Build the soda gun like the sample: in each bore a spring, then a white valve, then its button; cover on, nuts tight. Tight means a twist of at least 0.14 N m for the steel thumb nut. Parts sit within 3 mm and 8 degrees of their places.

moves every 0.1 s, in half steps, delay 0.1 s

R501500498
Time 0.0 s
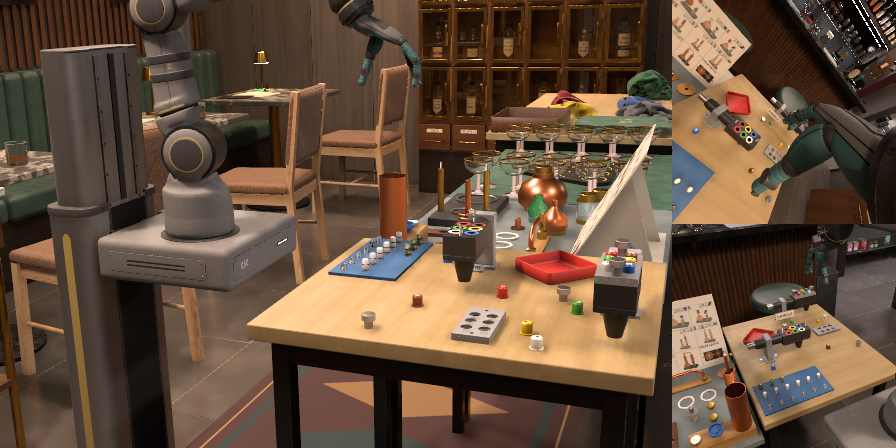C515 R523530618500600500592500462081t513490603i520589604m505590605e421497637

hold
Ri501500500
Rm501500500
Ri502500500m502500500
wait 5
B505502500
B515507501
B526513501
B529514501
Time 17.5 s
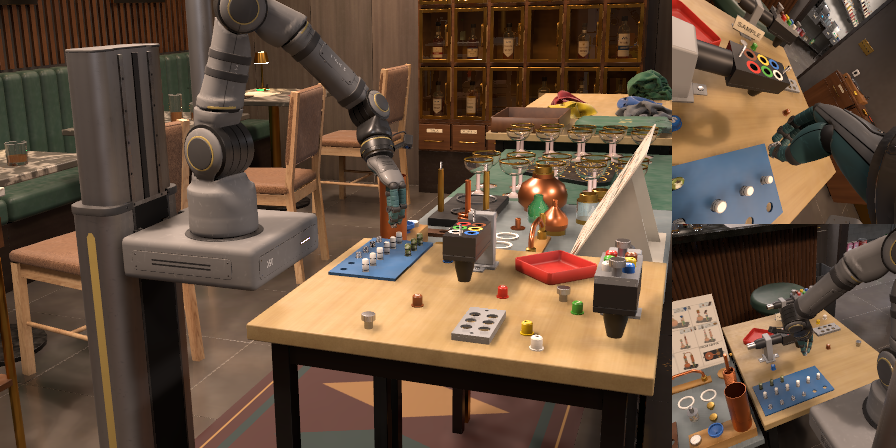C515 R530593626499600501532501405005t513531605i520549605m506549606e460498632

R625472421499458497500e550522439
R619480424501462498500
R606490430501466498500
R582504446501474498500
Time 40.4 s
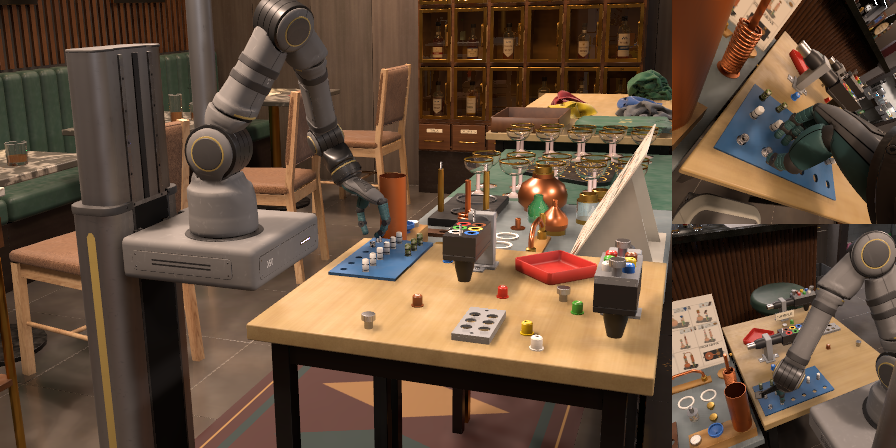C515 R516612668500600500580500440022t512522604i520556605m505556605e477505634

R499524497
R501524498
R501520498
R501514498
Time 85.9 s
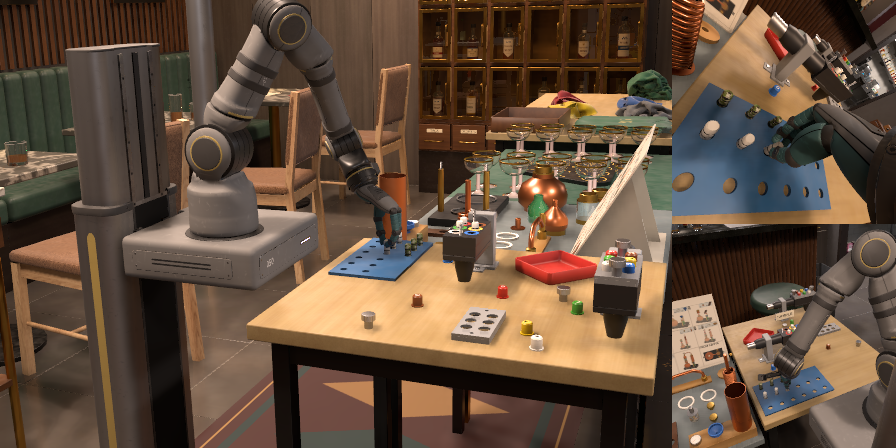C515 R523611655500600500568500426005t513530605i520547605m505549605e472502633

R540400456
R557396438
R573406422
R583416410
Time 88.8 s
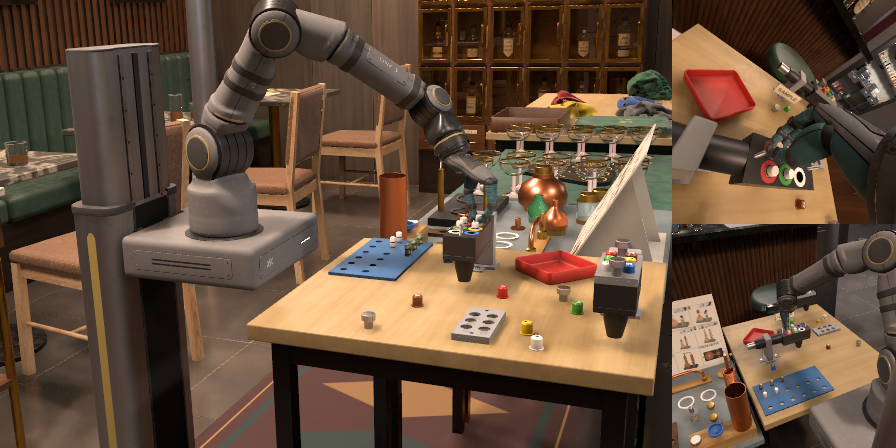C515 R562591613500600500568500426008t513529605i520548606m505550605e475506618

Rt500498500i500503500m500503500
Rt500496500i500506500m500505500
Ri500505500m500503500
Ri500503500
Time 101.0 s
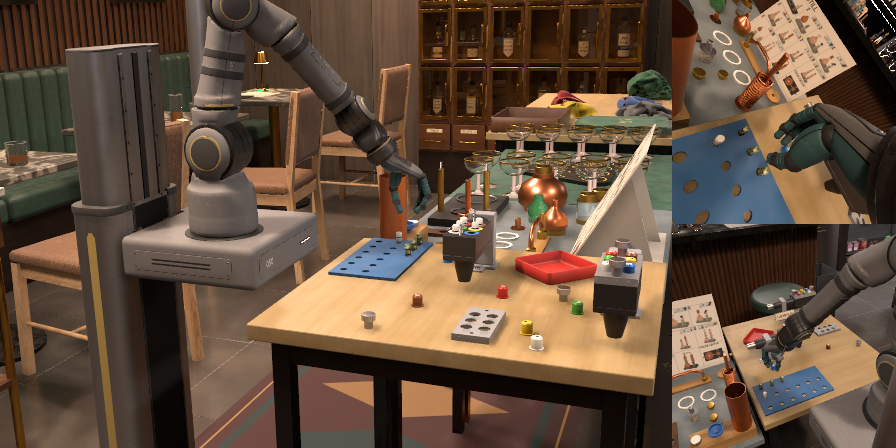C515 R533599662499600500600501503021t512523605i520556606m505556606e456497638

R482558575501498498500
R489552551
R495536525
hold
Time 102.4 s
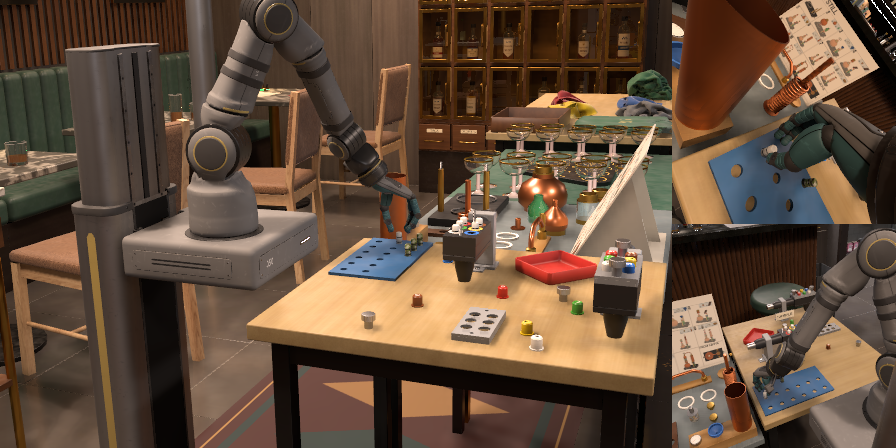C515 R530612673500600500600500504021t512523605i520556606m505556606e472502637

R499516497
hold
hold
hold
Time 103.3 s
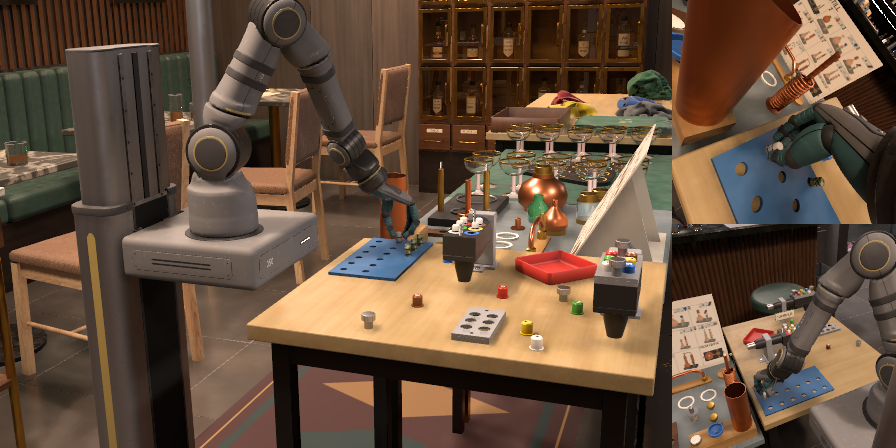C515 R530614673500600500600500504009t512529605i520550606m505551606e474503637

Rt500503499i500493499m500494499
Rt501505498i500497499m500498499
Rt501507497i499498498m500499498
Ri499499499
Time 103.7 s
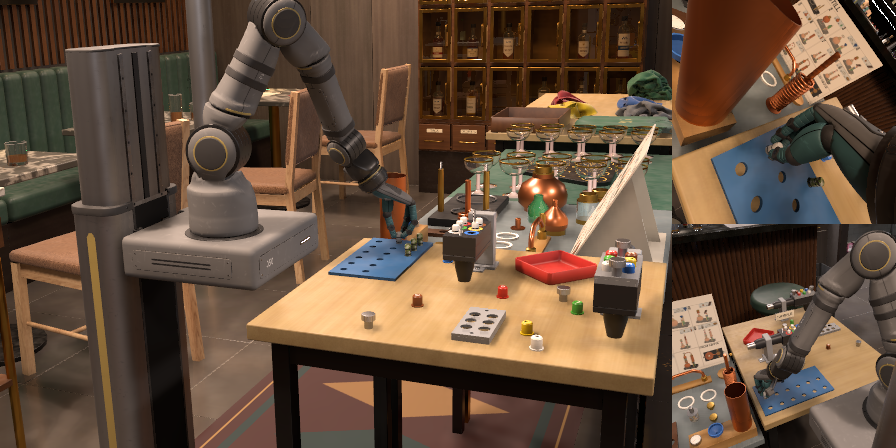C515 R530614673500600500600500504006t512529605i521547606m505548606e474503637

hold
Rm500497499
hold
hold
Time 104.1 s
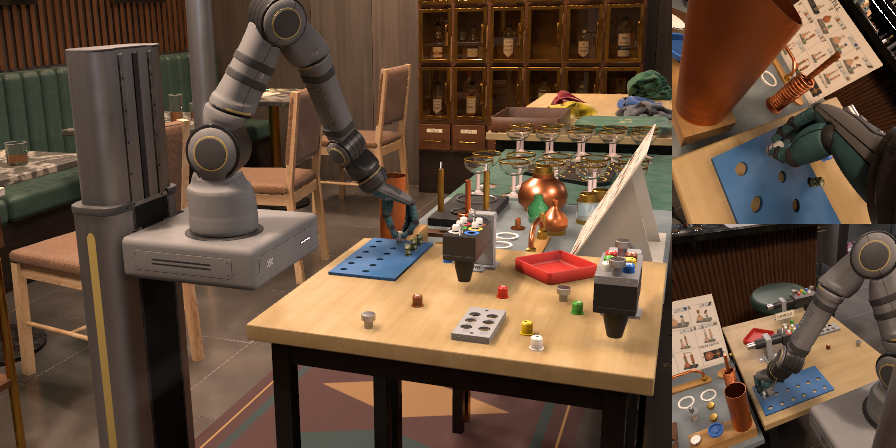C515 R530614673500600500600500504005t513531605i520548606m505549605e474503637

R501482498
R501460494
R507430476
R513412459
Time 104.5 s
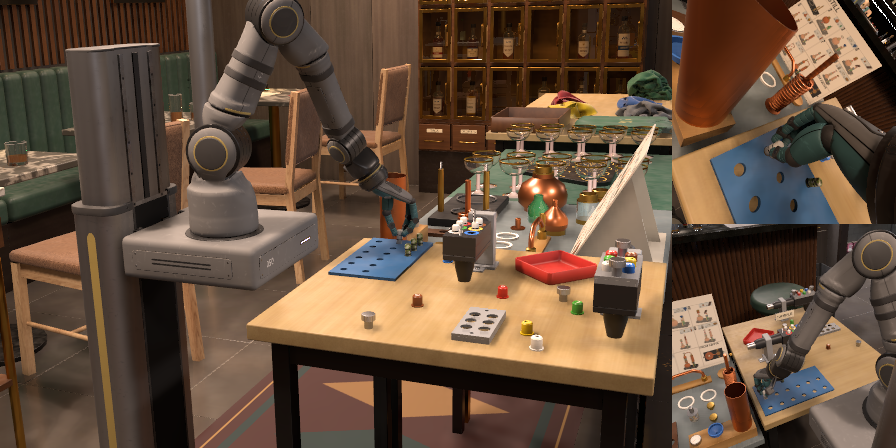C515 R531611673500600500600500504005t513531605i520548606m506549606e468500637

R520412442
R525424434502498501500
R527438430
R530446420
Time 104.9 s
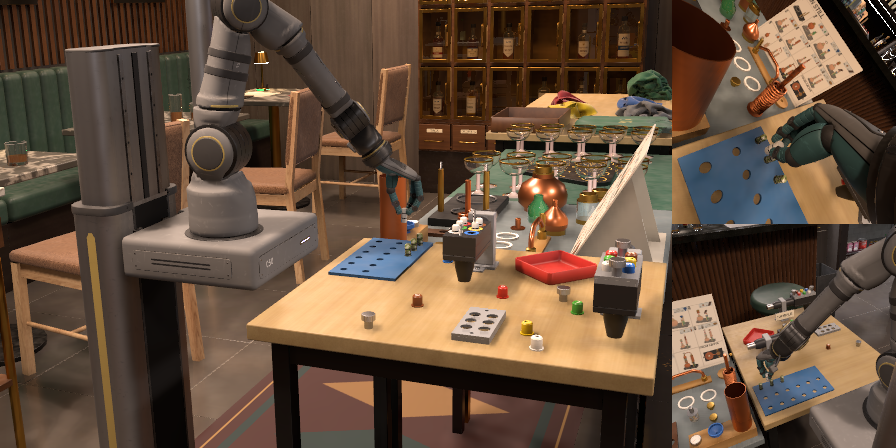C515 R533597664500600500600500504005t513531605i520548606m506549606e454496639

R533448413
R534450402
R541452387
R544456373
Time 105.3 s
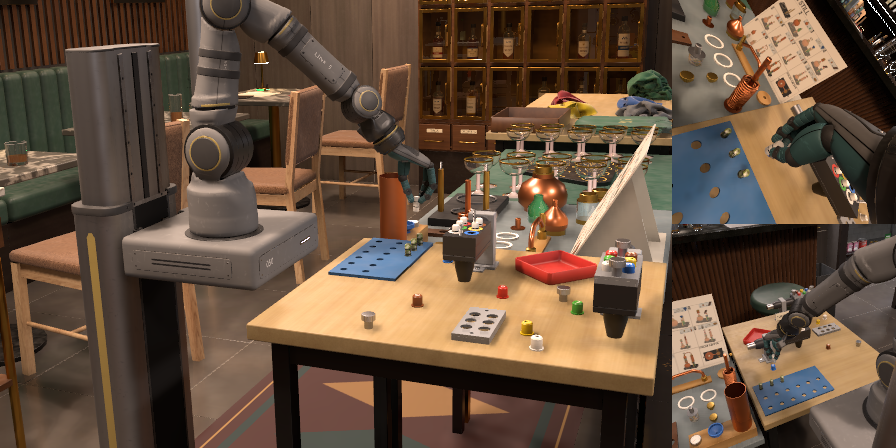C515 R539589650500600500600500504005t513531605i520548606m506549606e450496638

R550460360
R550466355
R551476354
R551486354
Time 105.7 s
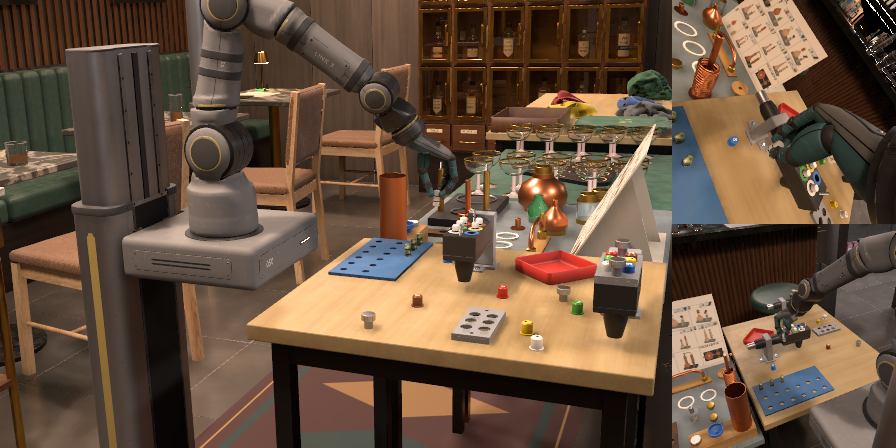C515 R547582627500600501600500504005t513531605i520548606m506549606e456497633

R549502362
R542516376
R531530412
R519536444
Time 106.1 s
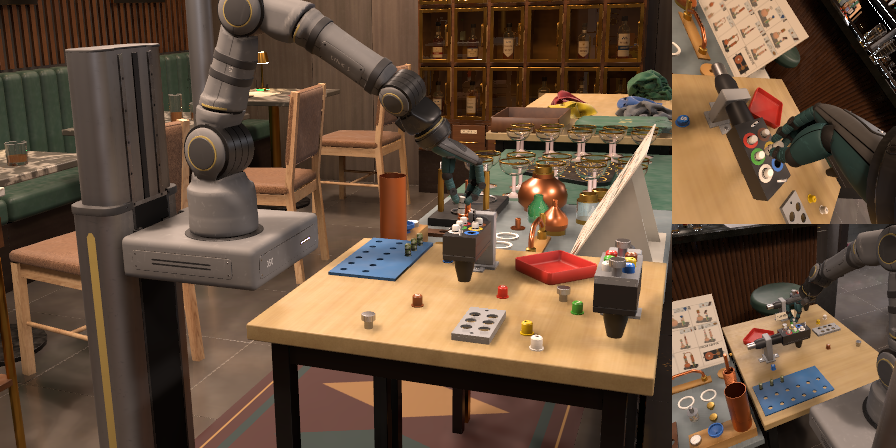C515 R555583605499600501600501505005t513531605i520548606m506549606e466500625

R508528475
R503516490
hold
hold
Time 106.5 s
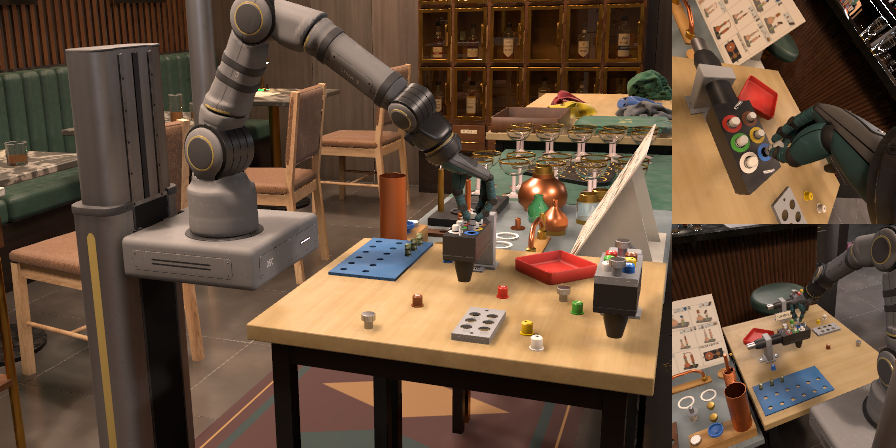C515 R557587600500600500600500505005t513531605i520548606m506549606e468502622

hold
R497500501501500491500
R493502500500500484500
R491506499500500484500
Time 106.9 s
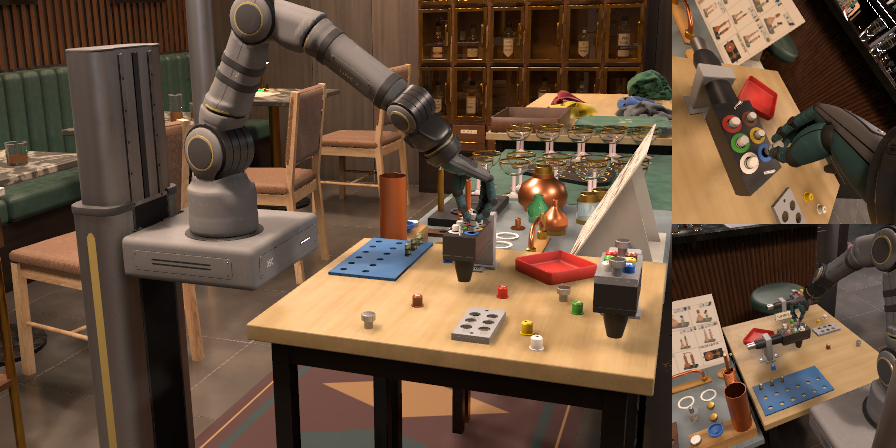C515 R557587601503600500600497505005t513531605i520548606m506549606e467502622

R494510499t500505499i499496499
R498514499
R501516498
R501516498
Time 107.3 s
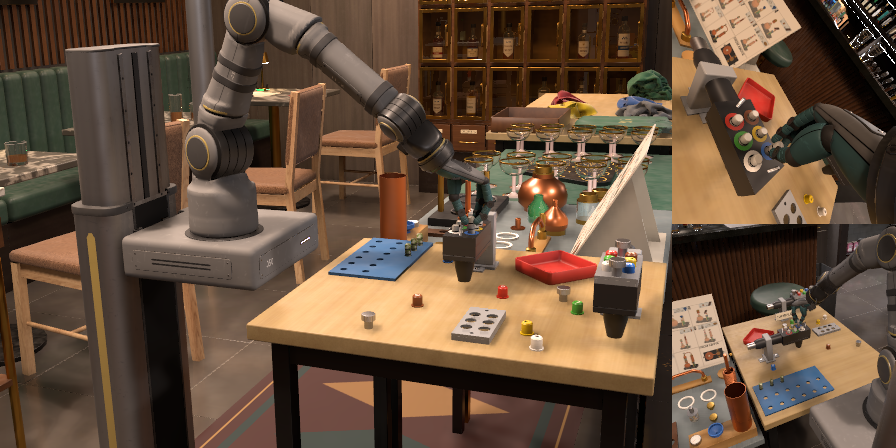C515 R556589600507600500600493505006t512530605i520548606m506549605e466502620

R500512500t501504499i500498499m500498499
R500508500t500501500i500499500m500499500
Rt500499500i500501500m500501500
Rt500499500i500501500m500502500
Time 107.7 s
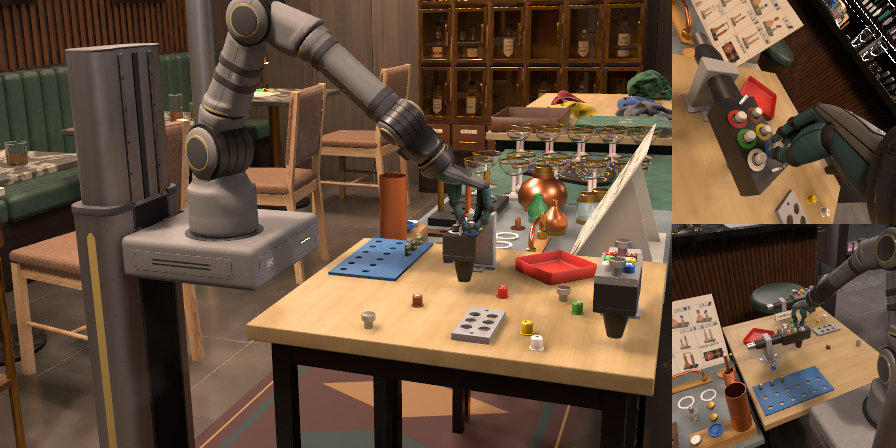C515 R556591601507600500600493505007t513529605i520548606m506549606e467502619

Rt500498500i500502500m500502500
Rt500498500i500503500m500503500
Rt500495500i499507500m500505500
Ri500505500m500503500
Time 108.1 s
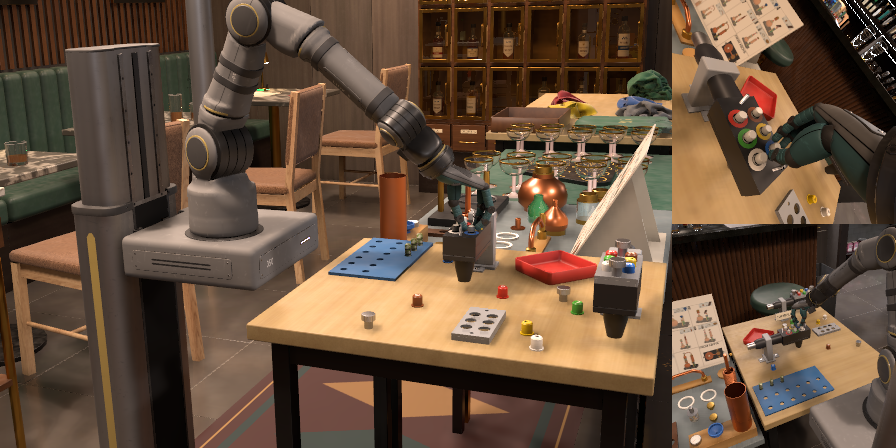C515 R556591601507600500600493505013t512527605i520552606m506553606e467502619

Rt500498499i500503499
hold
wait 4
R505486496500502507500
R512474491501508514500
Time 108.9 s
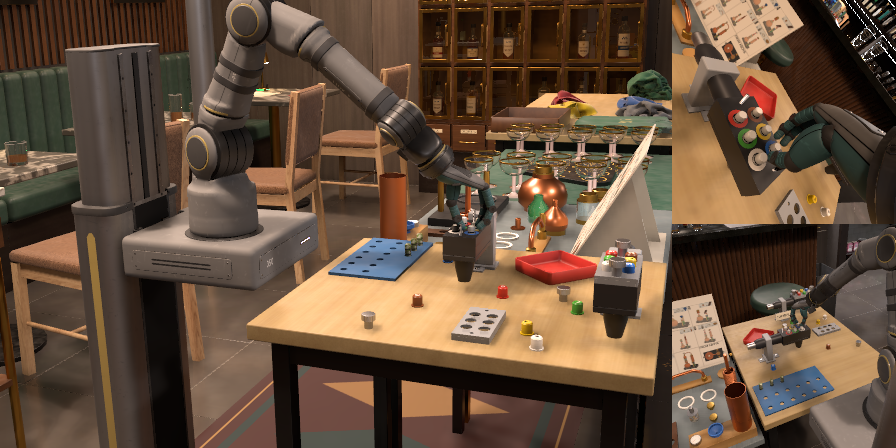C515 R556591601507600500600493505017t512525604i520554605m506554606e467502620

R530472476503524515500
R547484460506542510500t500497500i500503500m500503499
R563502444508558502500t500495500i500504500m500504499
R571514438510568499500t500496500m500504500
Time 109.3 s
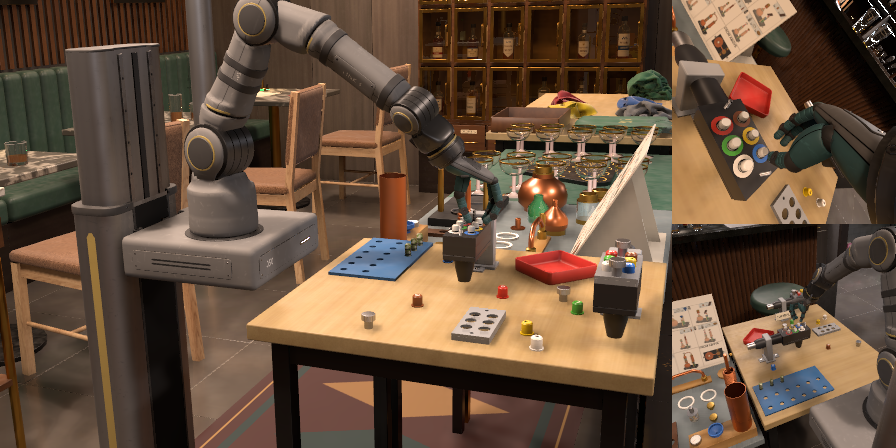C515 R561588597500600502600500490020t512523604i520556605m506555605e473504623

R578522434509572496500
R579528433509574496500
R579534433509574493500
R579538433507574492500
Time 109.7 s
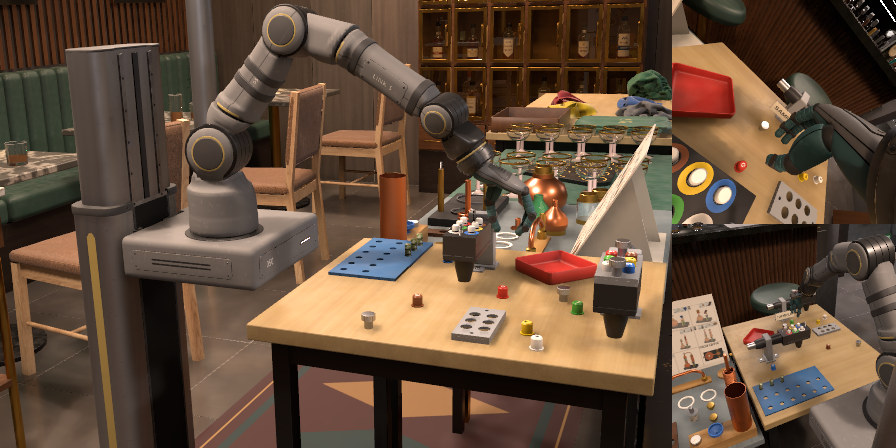C515 R574591586503600508588501452025t512520604i520558605m506558605e487513626

R578544434505574491500
R578552434505572491500
R575564440505568491500
R566574446503560490500
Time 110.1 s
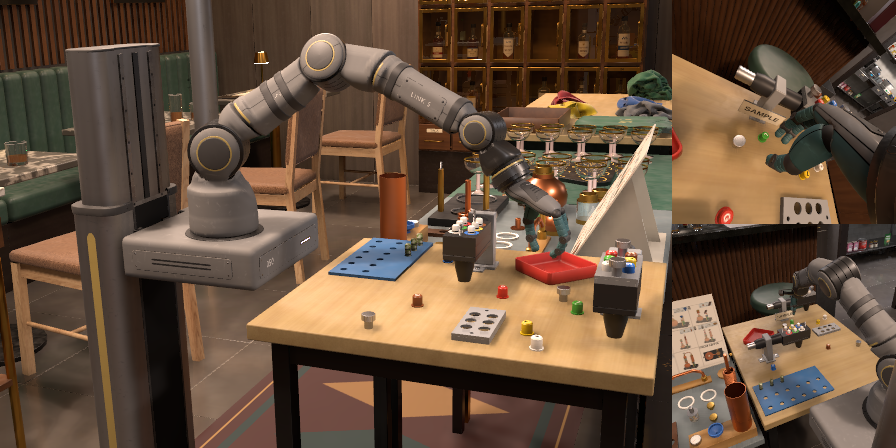C515 R587598575510599509561501421025t512520604i520558605m506558605e502531630

R547574463502544492500
R528566477501528494500
R512544488
R503522495501506498500
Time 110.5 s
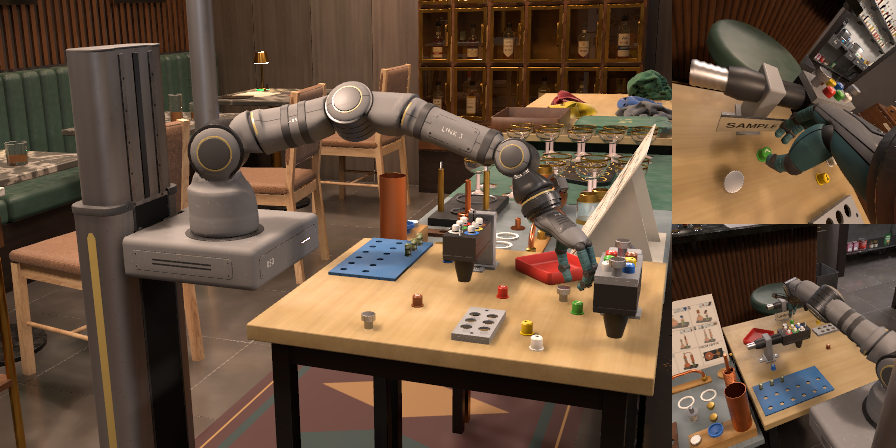C515 R595610570515599507540500408025t512520604i520558605m506558605e508548626

hold
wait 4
R499498497
hold
hold
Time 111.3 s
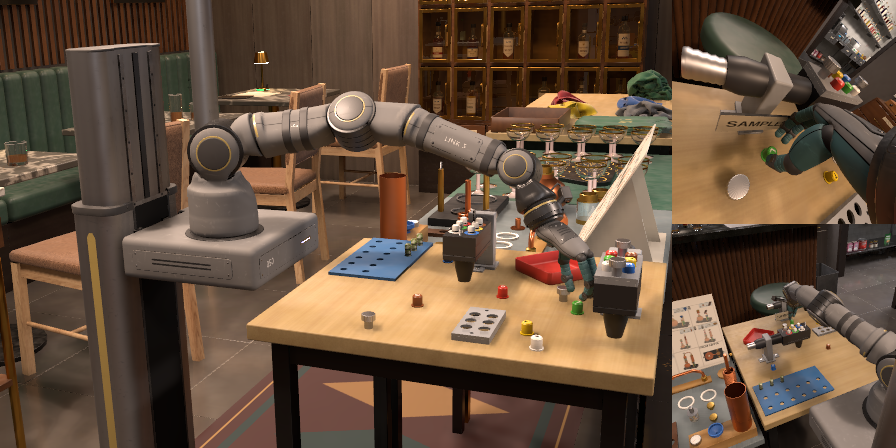C515 R595611569516598507539500408025t512520604i520558605m506558605e508549626

hold
R498508499
R498518499
R498526499
R498526499
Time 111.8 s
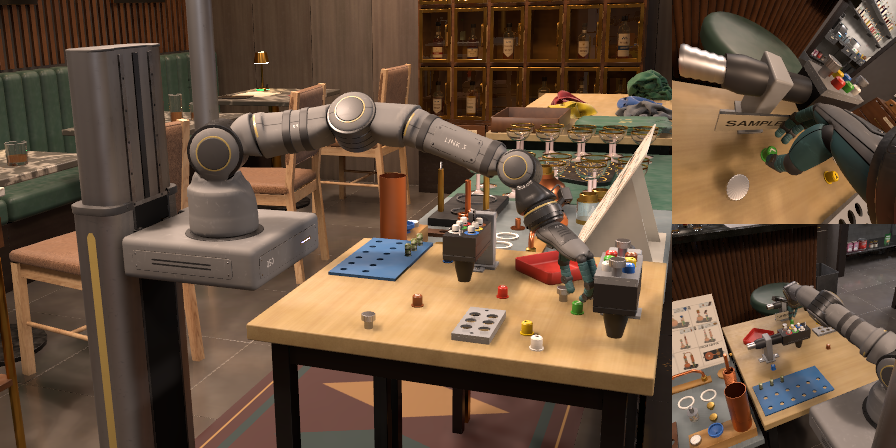C515 R595613569516598507539500408025t512520604i520558605m506558605e508550626

R498520499
R498514499
hold
hold
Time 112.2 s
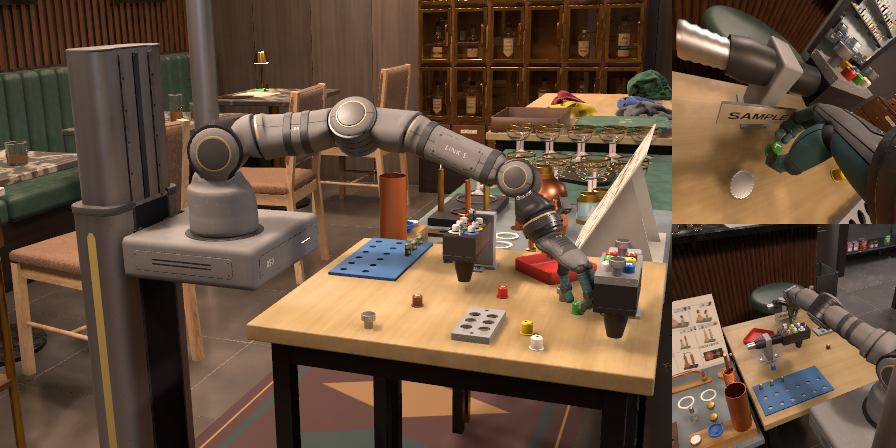C515 R595616569516598507539500408025t512520604i520558605m506558605e508552626

hold
Rt500505500i500496500m500495500
R500500500
Rt500505500i500496500m500495500
Rt500504500i500496500m500495500
